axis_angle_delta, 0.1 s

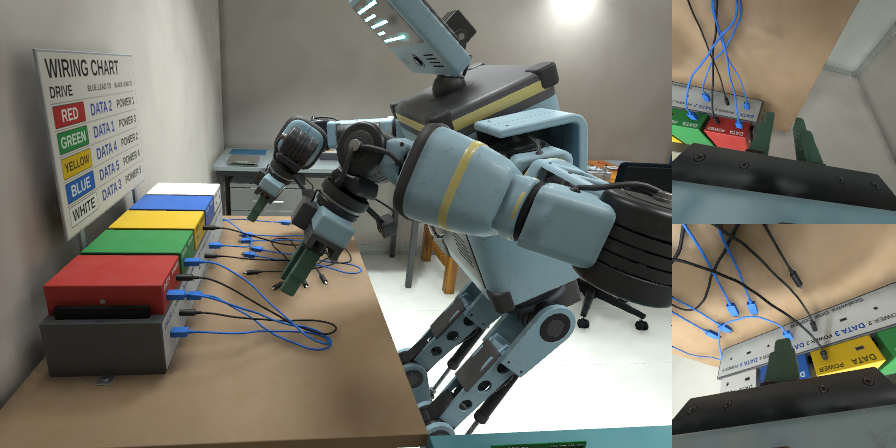R 537 -78 937, 51 -11 -85, 23 97 1, 0. L 451 391 1003, 49 0 -87, 0 100 1, 28. Base. Camera 458 948 1288, -11 -93 -34, -99 10 5

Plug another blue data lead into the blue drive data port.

right position: -3.4 -2.0 -2.0; rotation: 0.00 0.16 -0.99 6.3
left position: 0.0 0.0 0.0
